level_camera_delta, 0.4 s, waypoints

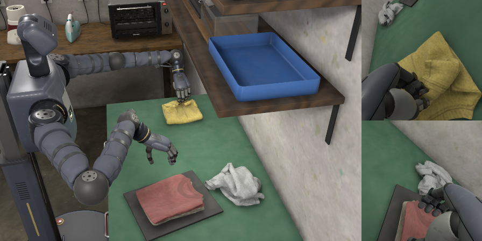R -92 913 1088, 0 100 0, 98 0 22, 52, tips 15 13 125, 21 81 125, 4 81 125, -13 81 121, -28 83 110. L -28 1014 1685, 0 100 0, -27 0 96, 0, tips 16 -46 123, 21 -61 124, 4 -55 126, -13 -53 121, -28 -55 110. Base. Camera 1856, -1 56 83, 100 2 0

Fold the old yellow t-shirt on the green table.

R500500500500500500501t500501500i500500500m500500500r500500500l500500500 L499508501500500500519t499517501i500496501m500490499r500489500l501490500 B500500500
